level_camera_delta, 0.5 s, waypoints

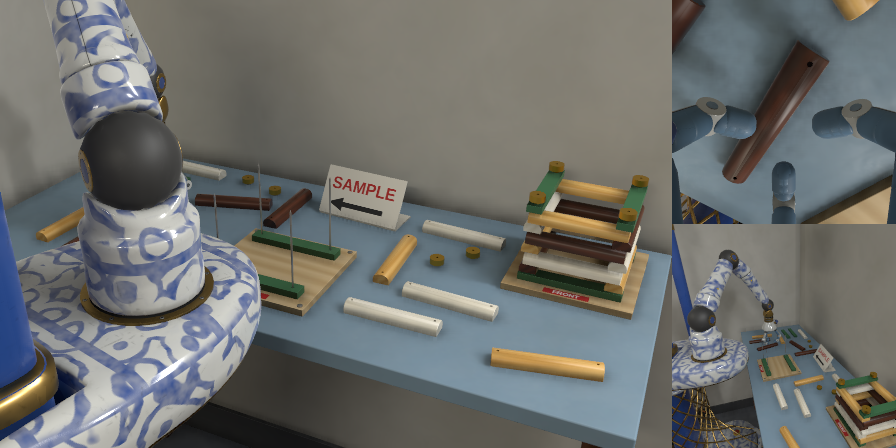R -314 626 1229, 0 100 0, 98 0 -18, 43, tips 0 -29 132, 26 15 133, -25 14 133. Base. Camera 1463, 0 46 89, 100 0 0

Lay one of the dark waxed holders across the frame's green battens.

R498538486501501500501t500500501i500500500m500501500 B500500500
